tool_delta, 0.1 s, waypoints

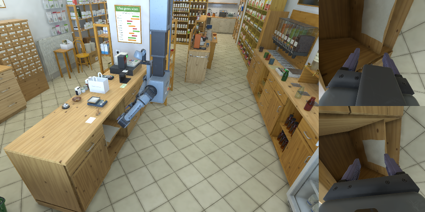R -376 1320 1960, -65 74 17, 72 67 -19, 70. L -438 1318 1718, -65 74 17, 72 67 -18, 70. Base. Camera 2050, 1 54 84, 100 -2 0

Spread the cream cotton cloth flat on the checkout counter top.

R502500499499500500500 L501502500500500500500 B514522500
